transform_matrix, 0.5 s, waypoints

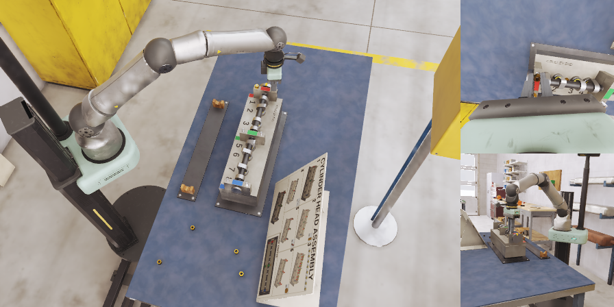R 656 -217 190, 0 -1 -100, -59 -81 0, 12. Base. Camera 64 -971 1347, 23 46 -86, 83 -55 -7
matrix: 0.807 -0.591 0.005 0.656 -0.591 -0.807 -0.005 -0.217 0.007 0.001 -1.000 0.190; gripper: 0.012
base: 0.000 0.000 0.000

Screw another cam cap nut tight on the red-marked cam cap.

matrix: 0.806 -0.591 0.005 0.656 -0.591 -0.806 -0.005 -0.216 0.007 0.002 -1.000 0.179; gripper: 0.000
